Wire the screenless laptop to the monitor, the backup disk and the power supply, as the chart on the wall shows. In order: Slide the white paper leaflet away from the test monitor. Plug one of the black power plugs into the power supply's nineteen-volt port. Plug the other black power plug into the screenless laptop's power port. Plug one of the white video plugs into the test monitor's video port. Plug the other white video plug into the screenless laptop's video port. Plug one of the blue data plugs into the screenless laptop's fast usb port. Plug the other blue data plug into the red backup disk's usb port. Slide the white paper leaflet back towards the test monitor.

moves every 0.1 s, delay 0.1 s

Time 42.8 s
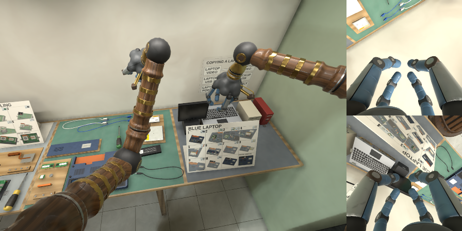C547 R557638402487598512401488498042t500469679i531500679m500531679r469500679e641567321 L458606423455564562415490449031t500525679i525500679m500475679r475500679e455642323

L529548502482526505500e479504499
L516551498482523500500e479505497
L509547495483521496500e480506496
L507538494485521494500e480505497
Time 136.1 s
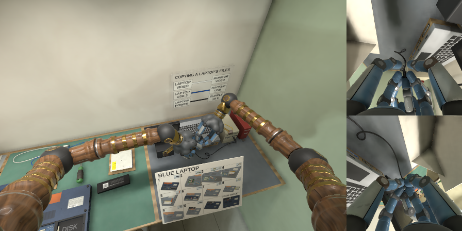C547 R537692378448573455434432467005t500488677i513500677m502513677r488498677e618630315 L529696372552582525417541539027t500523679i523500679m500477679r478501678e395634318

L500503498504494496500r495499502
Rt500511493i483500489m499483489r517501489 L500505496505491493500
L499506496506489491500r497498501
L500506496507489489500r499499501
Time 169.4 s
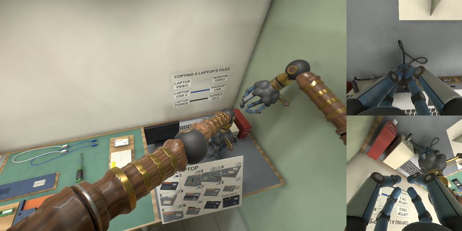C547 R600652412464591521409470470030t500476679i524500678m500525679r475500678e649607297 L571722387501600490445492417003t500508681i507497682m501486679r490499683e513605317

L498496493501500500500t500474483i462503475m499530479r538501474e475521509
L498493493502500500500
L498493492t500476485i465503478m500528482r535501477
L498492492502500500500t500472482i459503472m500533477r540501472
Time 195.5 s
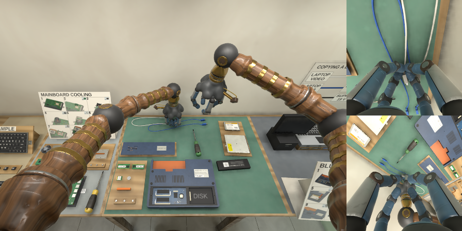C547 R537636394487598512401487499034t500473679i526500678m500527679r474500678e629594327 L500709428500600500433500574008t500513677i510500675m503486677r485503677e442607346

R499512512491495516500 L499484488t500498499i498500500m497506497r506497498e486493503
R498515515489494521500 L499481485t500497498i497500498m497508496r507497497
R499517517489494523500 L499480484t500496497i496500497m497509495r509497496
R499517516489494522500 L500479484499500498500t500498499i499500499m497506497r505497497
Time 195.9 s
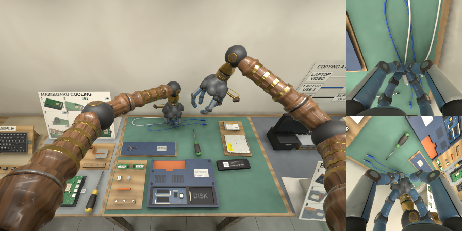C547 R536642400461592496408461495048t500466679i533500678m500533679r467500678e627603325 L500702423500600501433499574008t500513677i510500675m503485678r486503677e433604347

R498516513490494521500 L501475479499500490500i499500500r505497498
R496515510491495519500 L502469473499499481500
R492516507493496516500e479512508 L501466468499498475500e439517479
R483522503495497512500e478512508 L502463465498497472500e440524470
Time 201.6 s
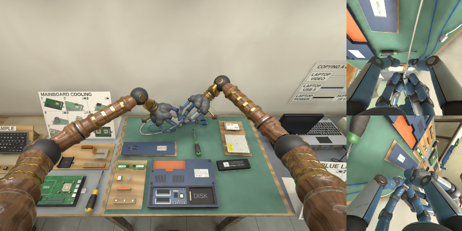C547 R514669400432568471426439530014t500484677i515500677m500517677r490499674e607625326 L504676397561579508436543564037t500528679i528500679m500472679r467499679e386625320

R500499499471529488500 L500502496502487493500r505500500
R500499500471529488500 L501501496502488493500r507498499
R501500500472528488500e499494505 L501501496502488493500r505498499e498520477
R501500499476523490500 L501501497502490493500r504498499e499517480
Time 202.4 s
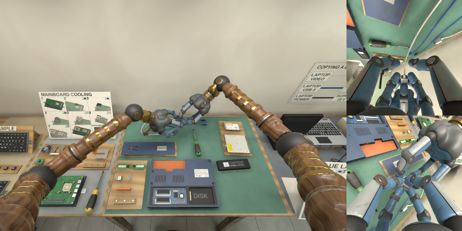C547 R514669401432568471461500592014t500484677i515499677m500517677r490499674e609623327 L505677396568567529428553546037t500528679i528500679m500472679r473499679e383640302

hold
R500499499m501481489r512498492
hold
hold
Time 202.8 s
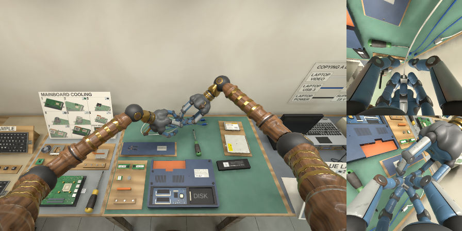C547 R514669401432568471460500592014t500484677i515499677m500517677r490499674e609623327 L505677397568567529428553546037t500528679i528500679m500472679r472500679e383640302

R500499499 L501499499
hold
hold
hold
Rt500514492i487501493m502481489r513498492 L500500499506496499500t500495500i495500500m500505500r505500500
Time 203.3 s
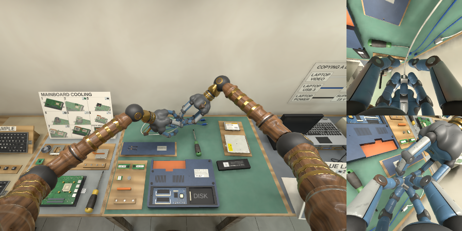C547 R514669401432568471460500592014t500484677i515499677m500517677r490499674e609623327 L505677397568567529428553546037t500528679i528500679m500472679r472500679e384640302

L501499499511494498500
L503497498509496498500t500495500i495500500m500506500
L503496500t500495500i494500500m500506500r505500500
L503497501t500495500i495500500m499506500r505500500
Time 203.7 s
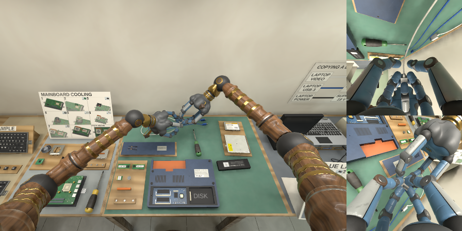C547 R514669401432568471460500592014t500484677i515500677m500517677r490499674e609623327 L505677397567562539427549548028t500523679i524500679m501476679r476500679e384646296

L502497501t500494500i494500500m499506500r505499500
L502497500t500494500i494500500m498507499r506499500
L502496499t500494500i494500500m497508499r506498500
Lt500494499i494500499m497508498r507497499
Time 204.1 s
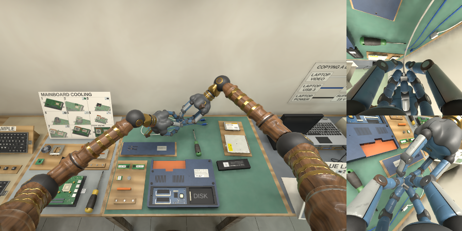C547 R514669401432568471460500592014t500484677i515500677m500517677r490499674e609622327 L506676398567562540427549548016t500516679i517500680m503481680r480503680e385645297

L501498499t500494499i493500499m496508498r508497498
Lt500495500i494500500m496508499r508496499
Lt500495500i494500499m496508499r507497499
Lt500494499i491500500m496509498r509497498
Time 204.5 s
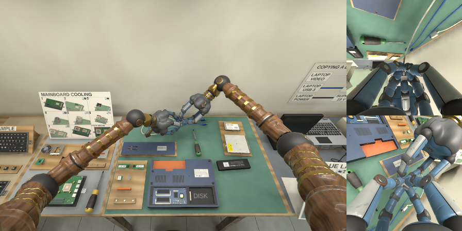C547 R515669401432568471460500592014t500484677i515500677m500517677r490499674e609622327 L506675398567562540427549548006t500511680i513500680m504485681r485503681e385645297

Lt500491499i490500499m496512498r512496499
Lt500491499i489500498m496513498
Lr514496497
Lt500487492i482500491m496520491r519496490
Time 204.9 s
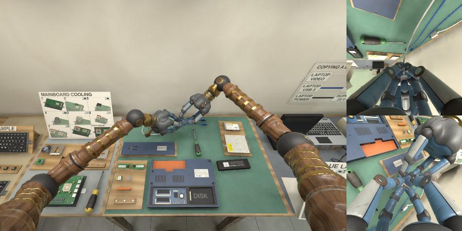C547 R515669401432568471460500592014t500484677i515500677m500517677r490499674e609622327 L506675398567562540427549548005t500510683i512500684m504486685r486504685e385645297

Lt500479488i470500484m496531483r531497483
Lt500472483i460500475m496541475r540497475
Rt501513492i488500493m502483490r512498492 Lt500471483i459499474m497542474r541497474
Rt500506497i495500497m501492496r505499497
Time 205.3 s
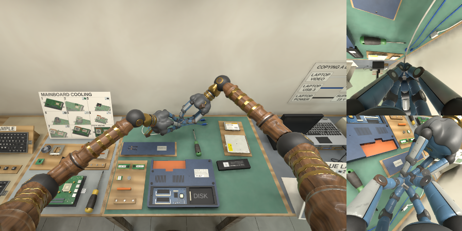C547 R515669401432568471460500592014t500484677i515500677m500517677r490499674e609622327 L506675398567562540427549547000t500509683i510501684m503489684r489502684e385645297

Rt500499500i501500500m500500501r500501500 Lm498541474
Rm500501500r499500500 Lr540498473
Rt500499500i502500500m500502500r498500500
Rt500498500i502500500m500502499r498500500
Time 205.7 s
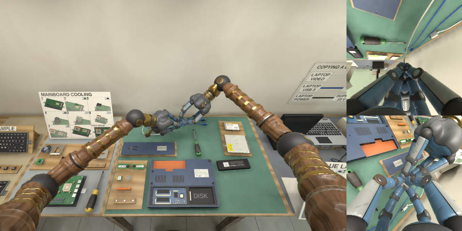C547 R515669401432568471460499592018t500482678i517499678m500519678r489499675e609622327 L506675398567562540427549547000t500509683i510501684m502490683r489502684e385645297

Rt500496500i504500500m500504500r496500500 Lt500475485i465499478m498535479r535498478
Rt500492500i509500501m500509500r488501502 Lt500482490i474499486m498525487r526498486
Rm500507501r487501503 Lt500483491i477499488m498523488r523498488
Rt500495501i507500501r490501504
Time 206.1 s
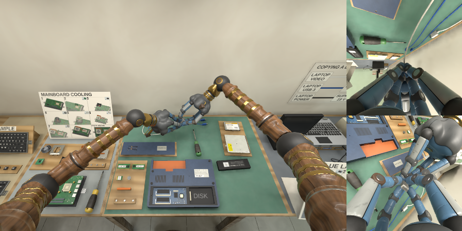C547 R514669401432568471460500592026t500477678i521499678m500523678r484499675e609623327 L507675398567562540427549548000t500508683i510500684m502490684r489502684e385645297

Rr494501503
hold
Lt500484491
Rr499500500
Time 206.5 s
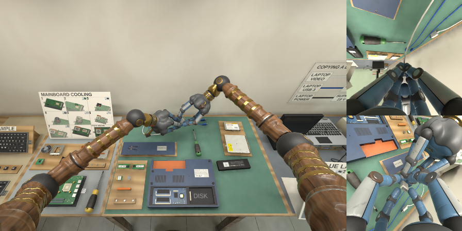C547 R514669401432568471460500592036t500472679i527499679m500528678r473500679e609623327 L507675398567562540427549548000t500508683i510500684m502488684r488501684e385645297

hold
Rt500502500i499501500r501500500
R505495501t500502499i498501499m500498499r502500499 L493496493
R511488504t500507497i490500496m500490496r510500496 L482492486
R518480506t500501500i498500500m500498500r501500500 L470487477t500483491i475500487m498525487r525498487
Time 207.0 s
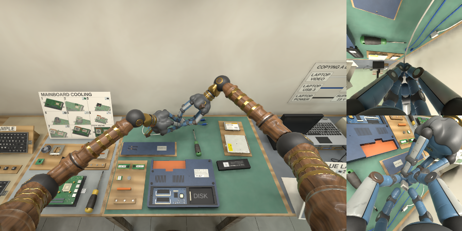C547 R515669401432568471460500592034t500474679i527500678m500527678r473500679e609622327 L506675397567562540427549548000t500508682i510500684m502489684r488502684e384646296

R523475507t500504499i495500498m500496498r505500498 L461484470t500481490i472500485m498529485r528498484
R518481497499505494500t500503499i497500499m500498499r503500499 L462484471t500479488i469500482m498532482r532498481
R507494482497511486500t500498501i503500502m500502502r497500502e521493491 L470488476t500477486i465500480m498536479r535498479
R494509481496517481500e515493495 L483493485t500475485i462500477m498539477r538498476
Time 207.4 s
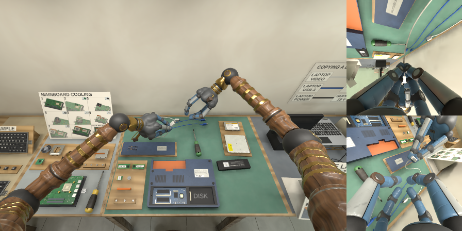C547 R523660403434570473463502593024t500479677i521500676m500522676r479500676e614618327 L491669386567562541426549547000t500508682i510500684m502489684r488502684e374645282

R483520491496521478500i504500502 L493497494t500473483i459501474m498542474r541498473
R475528510497524477500 Li460500475r540498474
R473530530499525477500m500501500 Lt500479489i469500483m499531483r531498482
R473530539501526478500 Lt500484492i477500488m499524488r524498487
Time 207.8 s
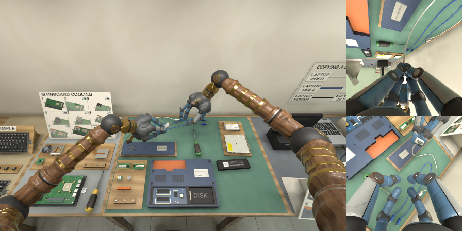C547 R518669401453587486496514599030t500475679i525500679m500525679r475500679e615615329 L486667383567562540427549548000t500508682i510500683m501490684r488502684e370644279

R473529540503527480500e450482532
R473529539506528481500e444485529
R475527538508528482500e438488525
R478524533508524485500
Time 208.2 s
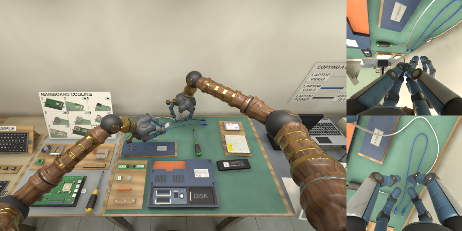C547 R507683419479598502538507592031t500475679i525500679m500525679r475500679e594607342 L486667382567562540427549548000t500508683i511500684m501490684r488502685e370644278

R482520527508519488500 L501499499
R489513517506512493500
R497504506504505497500
hold
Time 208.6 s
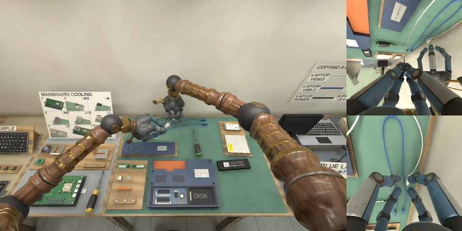C547 R500692431499599513563490577031t500475679i525500679m500525679r475500679e573605347 L487667382567562540427549547000t500508683i511500684m501489684r487502685e371644278

hold
hold
R500500499
hold
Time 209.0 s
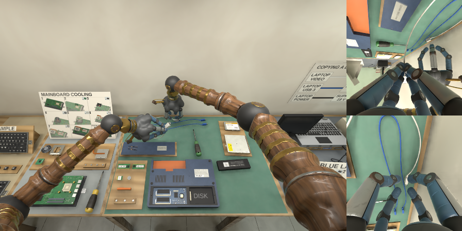C547 R500692432500599515563488576031t500475679i525500679m500525679r475500679e572605347 L486667382567562540427549548000t500508683i511500684m502489684r487502685e370644278

hold
L501500499
hold
L501499499
hold
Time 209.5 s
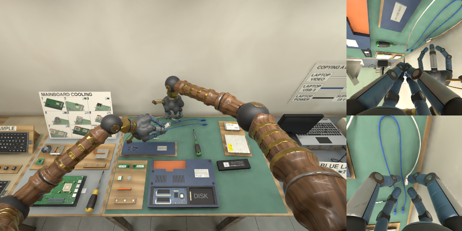C547 R500692432500599515563488577031t500475679i525500679m500525679r475500679e572605347 L486667382567562540427549548000t500508683i511500684m502490684r487502685e370644278

R501500499500502500500
R501506502499507501500
R502514506499513501500
R502521510499520501500
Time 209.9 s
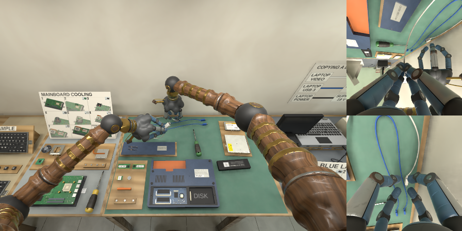C547 R500695433500599514569490572031t500475679i525500679m500525679r475500679e571605347 L486667383567562540427549548000t500508683i511500684m502490684r487502685e370644278

R502524512499523502500
R502521509499517501500
R502516505500510500500
R501512501
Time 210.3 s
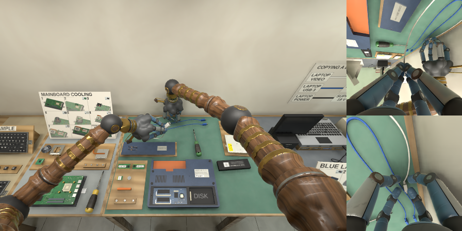C547 R501704437503599511586492551031t500475679i524499678m500525679r475500679e558608346 L486667382567562540427549547000t500508683i511500684m502490684r487502685e371644278

R503510501
R503508501i503502501
R502506501
Ri504503501
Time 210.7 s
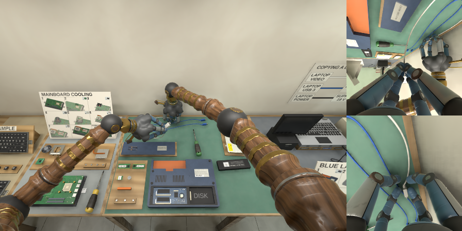C547 R501709438503599512587492549031t500475679i523498678m500525679r475500679e555610346 L486667383567562540427549548000t500508683i511500684m502490684r487502685e370644279

R502501501i505503502
hold
Ri506503502
hold
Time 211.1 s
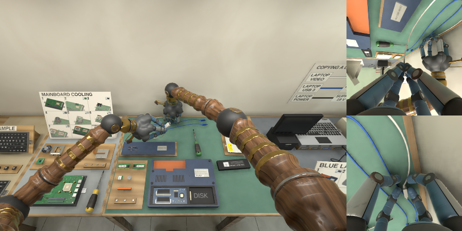C547 R501709439503599512587492549031t500475679i524499679m500525679r475500679e554610346 L486667383567562540427549548000t500508683i511500684m502490684r487502685e370644279

Rt500503500i499502501m500497500r503500500
Rt500509500i496501500m500492500r509500500
Rt500511500i495501500m500489500r500500501
Rt500505500i494500500m500495500r500501500
Rt500503500i494500500m500495500r499501499
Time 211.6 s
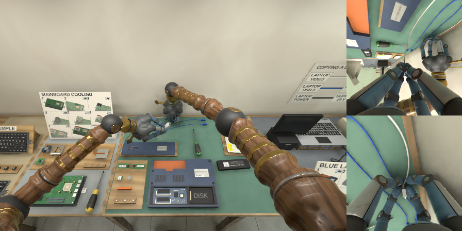C547 R501709439503599511587492549015t500484679i520500679m500518679r475499680e553610346 L486667383567562540427549548000t500508683i511500684m502490684r487502685e371644279

Rt500501499i498500499m500498499r504501499
Rt500505497i495500496m500493496r510501496
Rt500501499i498500499m500499499r501501499
Rt500504498i492500497m500493497r507501497
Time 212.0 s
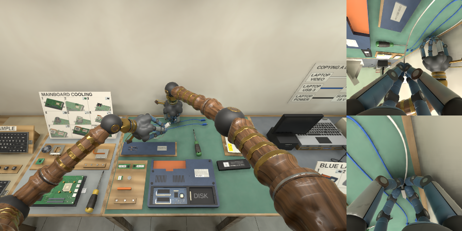C547 R501709439503599511587492549008t500486678i516500678m501514678r477499678e553610346 L486667383567562540427549548000t500508683i511500684m502490684r487502685e370644279

Rt500509496i485500493m499487493r513501494
Rt500512494i481500489m499482490r518501491
hold
Rt500504497i490499494m499493496r504501498
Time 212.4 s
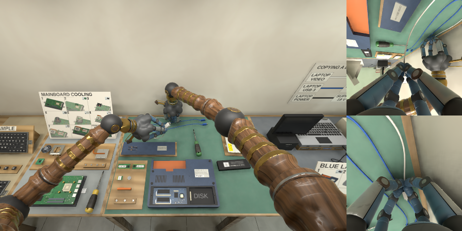C547 R501709439503599511587492549000t500490677i513501677m501509675r485498675e553610345 L486667383567562540427549548000t500508683i511500684m502490684r487502685e371644278

Rt500501499i495499497m499498499r498502501
hold
hold
Rt500502499
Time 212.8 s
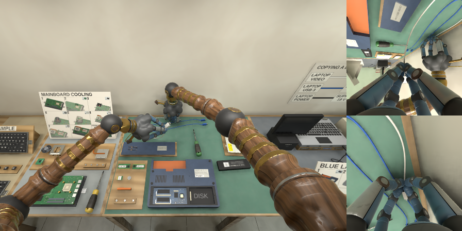C547 R501709439503599511587492549001t500489677i514500677m501509676r484498675e553610345 L486667383567562540427549548000t500508683i511500684m502490684r487502685e370644278

R502499498
hold
hold
R502499498
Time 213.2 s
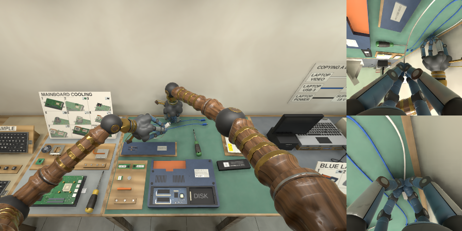C547 R501709439503599512587492549001t500489677i514500677m501509676r484498675e554610345 L486667383567562540427549548000t500508683i511500684m502490684r487502685e371644278

Rt500501500i496500498m499500500r499502501
Rt500495501i502500500m499506501r496502502
Rt500489501i508499501m499512502r493502503
Rt500488502i509499501m499513503r493502503
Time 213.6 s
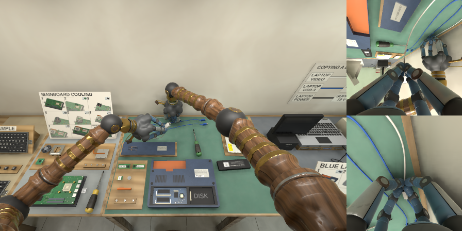C547 R501709439503599511587492549005t500487677i515501678m501511676r482499676e554610345 L486667383567562540427549548000t500508683i511500684m502490684r487502685e371644278

Ri510499501m499513503r495501503
Ri508500502m500507502r495501503
Ri508501502m500502500
Ri508501502r493500503
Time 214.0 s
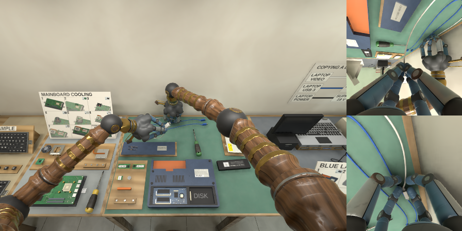C547 R501709438503599512587492549028t500477679i520499677m500525679r480500677e554610345 L486667383567562540427549548000t500508683i511500684m502490684r487502685e370644279

Rt500498500i508502502
Ri509502503r492500504
Ri510502503r491500504
Rr490500504
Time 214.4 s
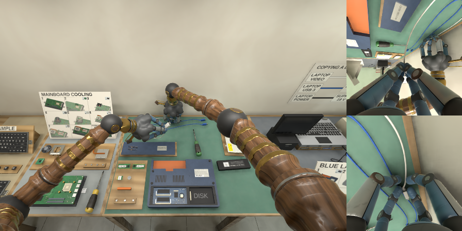C547 R501709438503599512587492549029t500476678i521499678m500524679r480500677e555611345 L486667383567562540427549548000t500508683i511500684m502490684r487502685e370644279

Rt500499501i510503503r489501505
R501500500499498500500i510503503r488501505
R502501500497495500500r487501505
R503502499497495500500i510502503r487501506
Ri510502503r487501506
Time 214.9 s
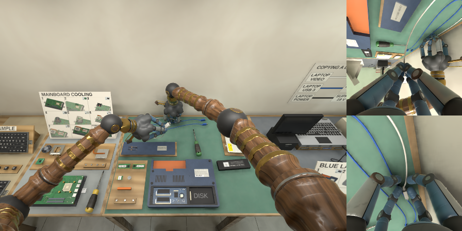C547 R501709439502599511585493552029t500476679i522500678m500524679r479500677e554610346 L486667383567562540427549548000t500508683i511500684m502490684r487502685e370644279

R503502499498499499500r486501506
hold
R502502499r485502506
Ri506501501r486502506
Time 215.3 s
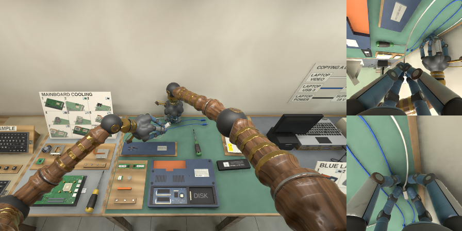C547 R501709439501599511583493555029t500476679i524500679m500524679r479499677e554610346 L486667383567562540427549548000t500508683i511500684m502490684r487502685e371644279

Rt500506500i495500500m500494500r500501503
Rt500512500i489500500m500489500r508501502
Rt500507500i493500500m500493500r504501501
Rt500505498i491500496m500493497r507502497
Rt500509495i484500492m500486492r516503492
